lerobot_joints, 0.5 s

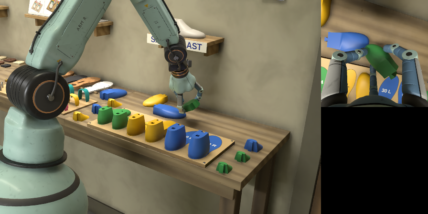R joints 13 21 111 47 15 50, 539 -88 77, 47 5 -88, -21 -96 -17, 48, tips 0 -27 144, 32 13 146, -33 13 146. Torso joints 205. Base. Camera -596 -747 552, 77 53 -35, 57 -82 3
{"j1.pos": 12.9, "j2.pos": 21.4, "j3.pos": 110.8, "j4.pos": 46.5, "j5.pos": 15.2, "j6.pos": 49.8, "grip.pos": 34, "thumb_x.pos": 0.0, "thumb_y.pos": -26.7, "thumb_z.pos": 144.0, "index_x.pos": 31.8, "index_y.pos": 13.1, "index_z.pos": 145.7, "middle_x.pos": -32.6, "middle_y.pos": 13.5, "middle_z.pos": 145.8, "t1.pos": 205.0, "forward.pos": 0.0, "left.pos": 0.0, "turn_left.pos": 0.0}

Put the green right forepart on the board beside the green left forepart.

{"j1.pos": 10.1, "j2.pos": 20.3, "j3.pos": 108.2, "j4.pos": 17.9, "j5.pos": 21.3, "j6.pos": 43.0, "grip.pos": 23, "thumb_x.pos": 0.0, "thumb_y.pos": -26.5, "thumb_z.pos": 144.0, "index_x.pos": 18.9, "index_y.pos": 11.1, "index_z.pos": 142.7, "middle_x.pos": -19.5, "middle_y.pos": 11.5, "middle_z.pos": 142.8, "t1.pos": 205.0, "forward.pos": 0.2, "left.pos": 0.0, "turn_left.pos": 0.0}
